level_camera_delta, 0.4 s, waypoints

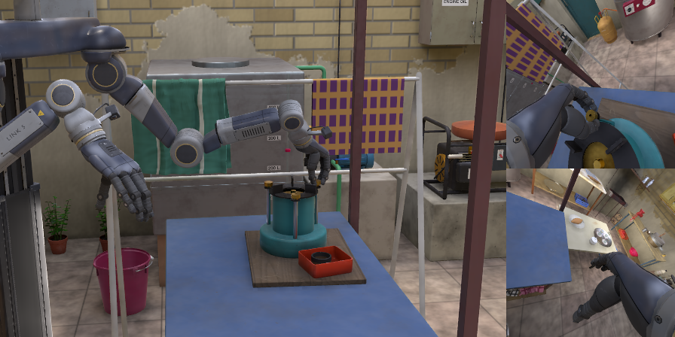R -254 403 1226, 0 100 0, 88 0 -48, 96, tips 15 -12 123, 21 106 124, 4 106 125, -13 107 122, -28 104 102. L 184 532 1860, -1 100 -1, -64 -1 -77, 18, tips 16 -31 124, 23 -63 125, 6 -66 125, -10 -40 64, -21 -39 58. Base. Camera 735, 0 26 97, 100 1 0

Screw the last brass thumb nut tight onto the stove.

R500500500500500500500 L499501499500600500484t500490497i499506498m500506498r500500497l501500497 B500500500
